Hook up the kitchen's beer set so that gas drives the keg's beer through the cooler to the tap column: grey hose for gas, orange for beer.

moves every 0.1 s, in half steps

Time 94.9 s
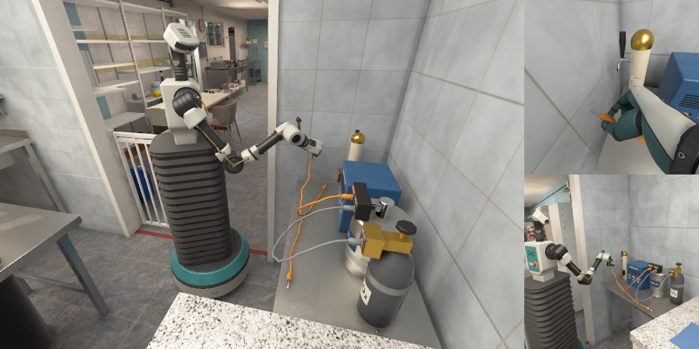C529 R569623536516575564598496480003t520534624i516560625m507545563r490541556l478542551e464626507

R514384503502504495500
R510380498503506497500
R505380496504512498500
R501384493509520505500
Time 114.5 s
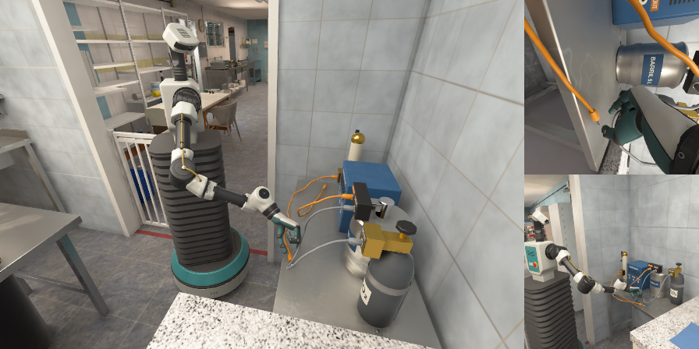C529 R524668403502570428600500503014t515526624i515568625m507543574r490540567l479539559e423607445

R503534512498502501500
R501530508
R500522504
R499514503r500499500
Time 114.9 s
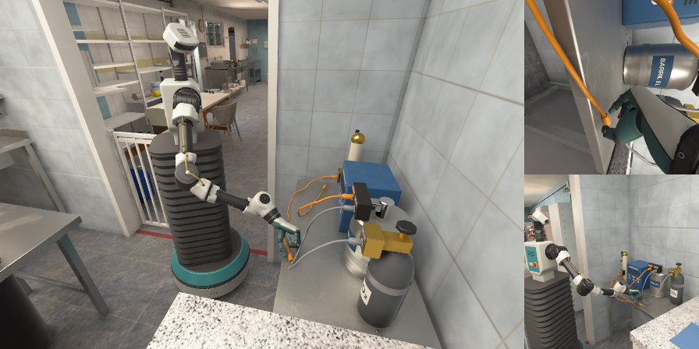C529 R525674404501569428600501503014t515526624i515568625m507543574r490541566l479539559e425614451

R498506501
R498502501
hold
R501498502
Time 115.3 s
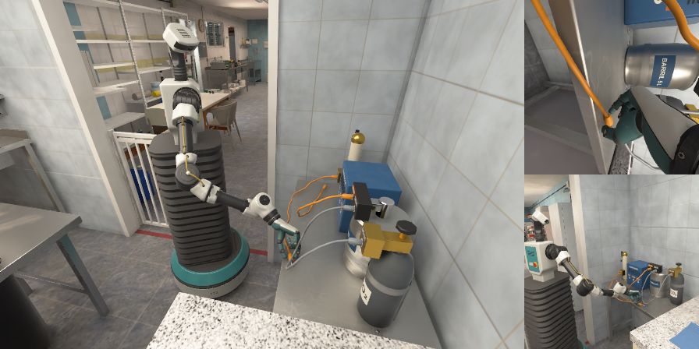C529 R524675404501569428600500503014t515526624i515568625m507543574r490540566l479539559e425615451

hold
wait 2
R499496503t500504500i500496500
hold
Rt500504500i500496500
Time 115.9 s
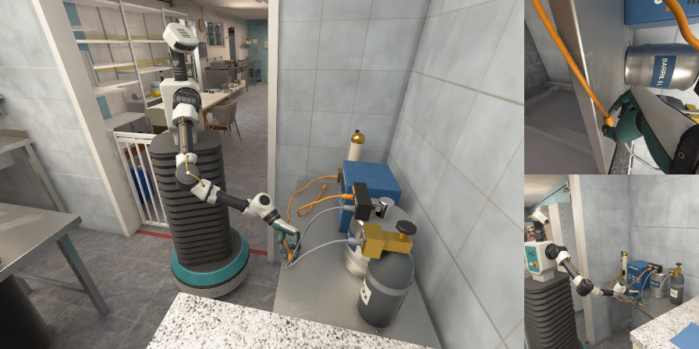C529 R525675404501569428600500503011t515528624i515566625m507543574r490540566l479539559e425615452

Rt500504500i500496500
Ri500496500
Rt499503500i500496500
Rt500506498i501493498r500500499
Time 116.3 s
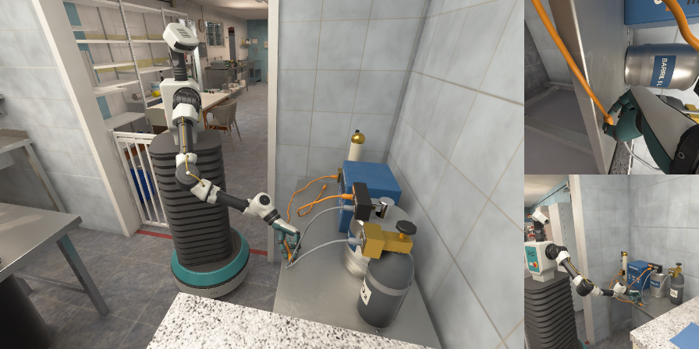C529 R525675404501569428600500503006t515531624i515562626m507543574r490540566l479539559e425615452

Rt502519494i504481493m500500498r500500497l500501498
Rt504531487i506470486m500500497l501500497
Rt504533485i506468484m500500497r500500497l501501497
R496492500500502500500m500500497r500500497l501501498
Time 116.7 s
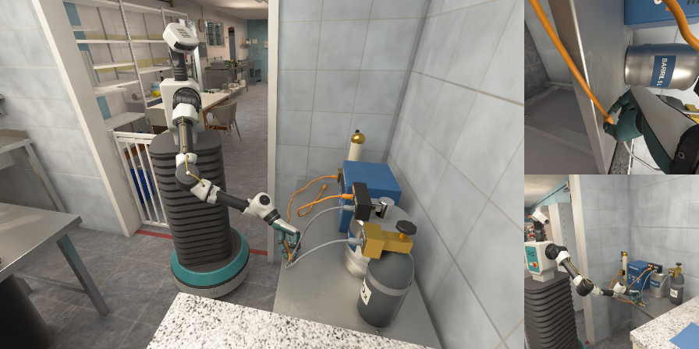C529 R525675404501569428600500503003t515534624i516560625m507543572r490540563l479539557e425615451

R488484498499502498500m500500497r500500497l500500498
R478472500m500500497r500500497l500500498
R468460507497500499500t504532485m500500497r500500497l500500498
R460458528494496500500
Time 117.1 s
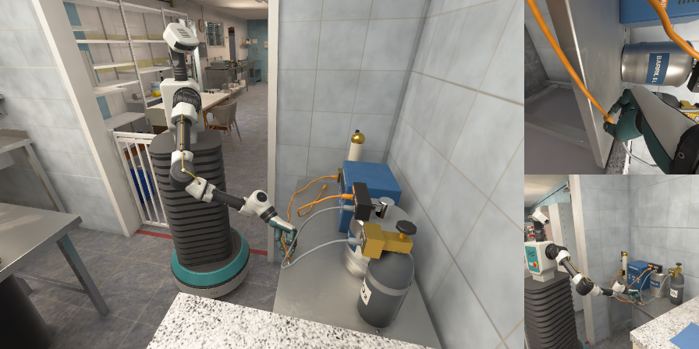C529 R520670404502569427600499502003t515534624i516560625m507543568r490540560l479540554e421608446

R452466557486492502500m500500497r500501498l500501498
R447472581478488500500
R448470593476488499500i506468484m500500497r500501498l500501498
R455466599476490506500
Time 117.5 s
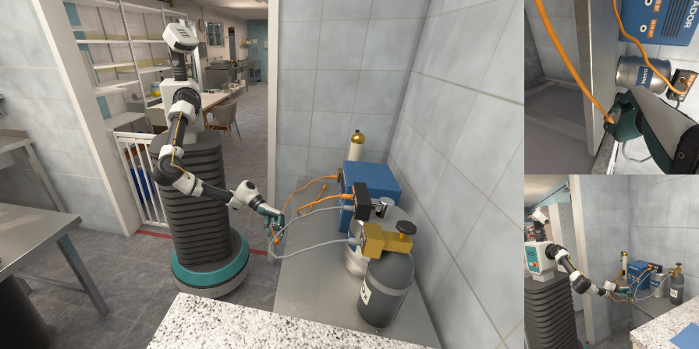C529 R510664418508559419600500509003t515534624i516560625m507543565r490541558l478541552e411601441

R471462597477494518500
R488464592485494532500m500501499r499501499l500501499
R505474589494490544500
R517482593502480547500
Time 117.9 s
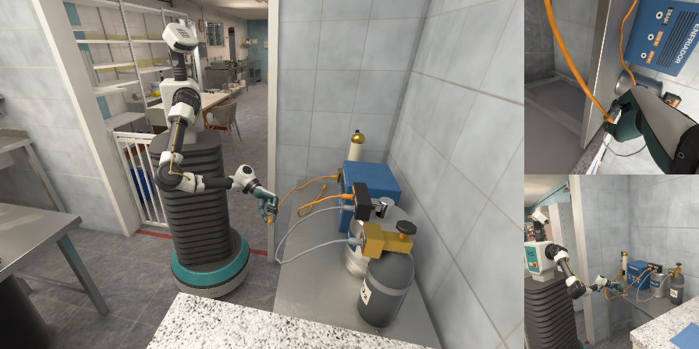C529 R506657437502550414597521514003t515534624i516560625m507544563r490541556l478542551e408614451

R526488593508470546500r500502500
R534486592511462541500
R539486590511456537500
R544486586510450530500
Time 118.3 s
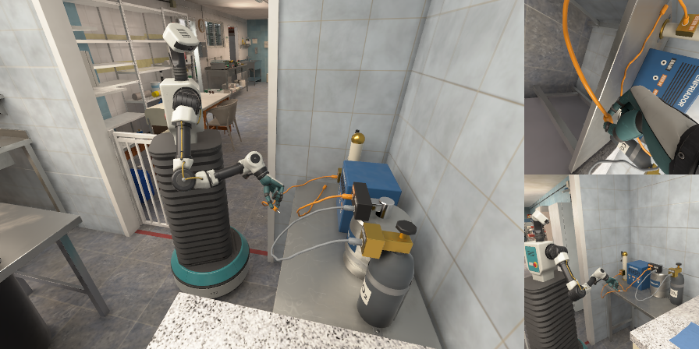C529 R513655456507557418580545539003t515534624i516560625m507544563r490543556l478542551e417627465

R549486581510446524500
R555486575508444518500
R559486569508444514500
R567488563508442510500
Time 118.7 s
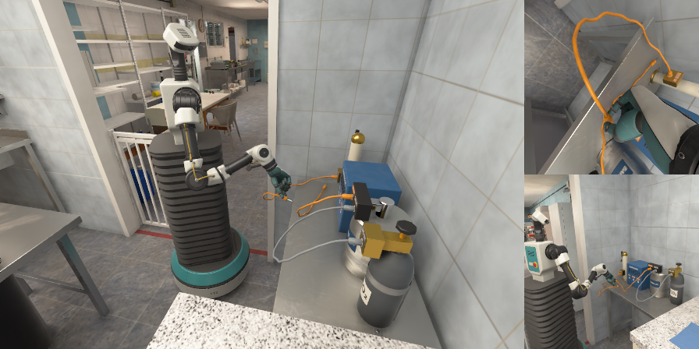C529 R525653472529564429551552568003t515534624i516560625m507544563r490543556l478542551e428631474

R577490555507442506500
R586498536506446500500
R595508510508456494500
R597516477510466492500
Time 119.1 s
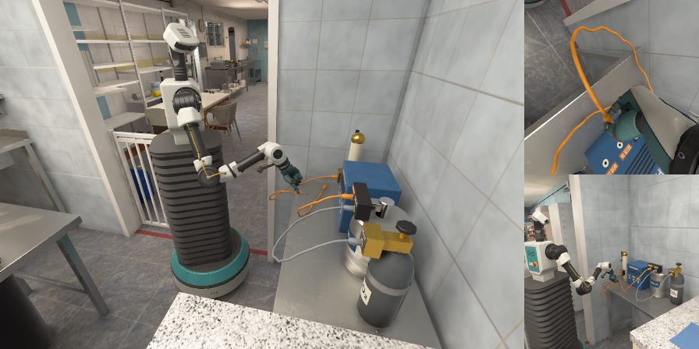C529 R543653481552568448522549585003t515534624i516560625m507544563r490543556l478542551e441629476

R593520446511480491500
R577518429511492489500
R563510426510498487500
R545502436506502489500
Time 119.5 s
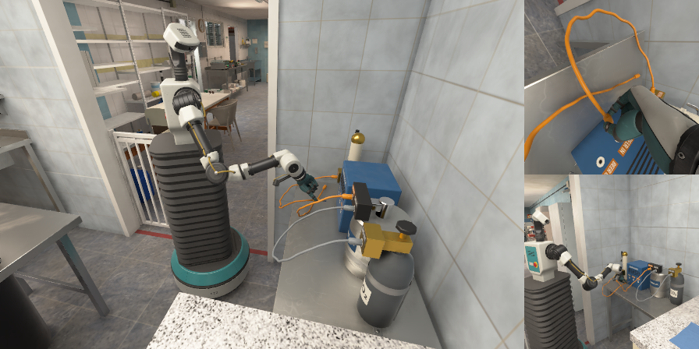C529 R561658469561567458516541590003t515534624i516560625m507544563r490543556l478542551e451621471

R533498445504504490500
R523496460503504492500
R514496470501502493500
R506496484
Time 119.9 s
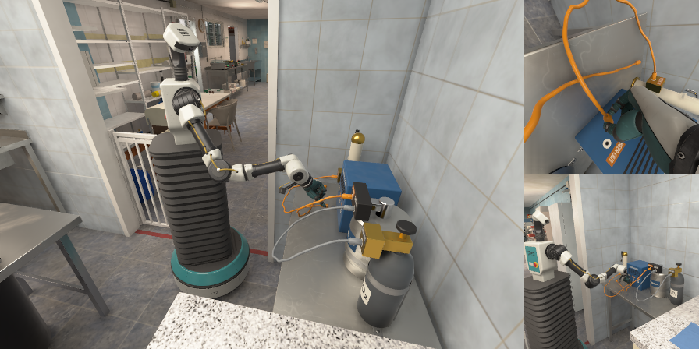C529 R567658459564565459521537590003t515534624i516560625m507544563r490543556l478542551e455618468

hold
R498494501
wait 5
R496496502
hold
hold
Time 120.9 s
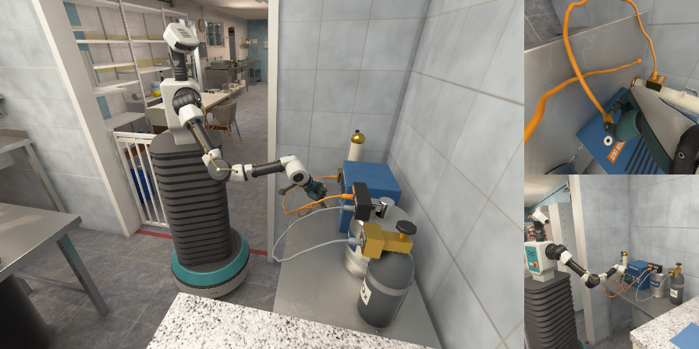C529 R567658458564564458521537590003t515534624i516560625m507544563r490543556l478542551e455617468

hold
R498496501
R500494496501502502500
R501492491502504504500
R500492489
R500494489502502504500
